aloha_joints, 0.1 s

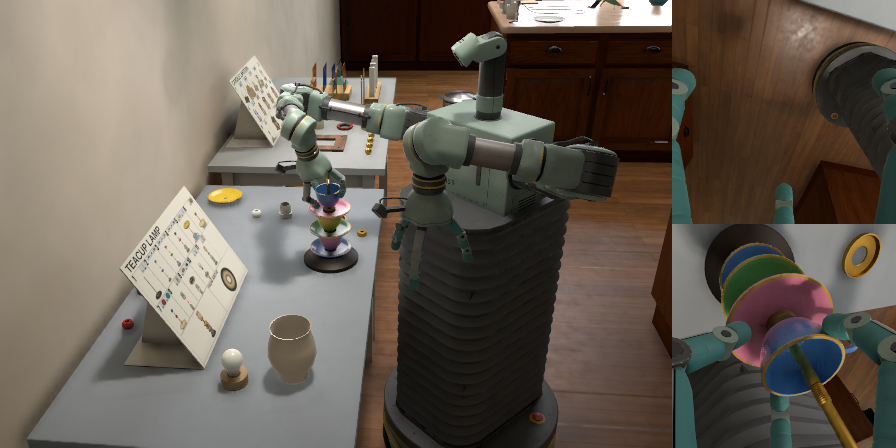R joints 106 58 -96 121 -113 137 -1, 324 -300 957, -37 -10 -92, -89 -25 39, 69, tips 0 -38 146, 40 19 146, -41 19 146. L joints 122 42 -102 89 -110 124 -86, 503 258 1071, 0 0 -100, 0 -100 0, 142, tips 0 82 147, 71 -41 147, -71 -41 147. Torso joints 278. Base. Camera 1274 984 1704, -54 -70 -47, -78 62 -3
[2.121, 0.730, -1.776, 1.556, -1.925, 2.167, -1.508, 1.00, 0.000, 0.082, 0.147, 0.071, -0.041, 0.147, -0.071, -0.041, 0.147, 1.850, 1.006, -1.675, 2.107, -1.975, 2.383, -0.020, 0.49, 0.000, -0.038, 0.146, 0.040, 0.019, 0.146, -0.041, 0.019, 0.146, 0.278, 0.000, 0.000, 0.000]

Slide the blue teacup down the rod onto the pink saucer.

[2.121, 0.730, -1.776, 1.556, -1.925, 2.167, -1.509, 1.00, 0.000, 0.082, 0.147, 0.071, -0.041, 0.147, -0.071, -0.041, 0.147, 1.824, 1.009, -1.676, 2.113, -1.984, 2.360, -0.006, 0.38, 0.000, -0.038, 0.146, 0.030, 0.018, 0.145, -0.031, 0.017, 0.145, 0.278, 0.000, 0.000, 0.000]
